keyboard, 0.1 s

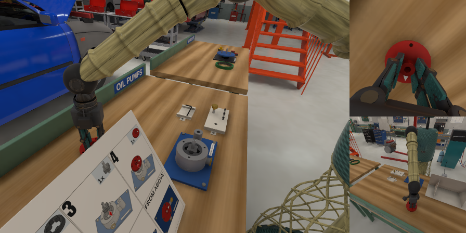R -242 447 484, 0 100 0, 99 0 15, 27. Base. Camera 477, 4 55 84, 100 -8 0

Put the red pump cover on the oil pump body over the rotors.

> r11 s1 x11
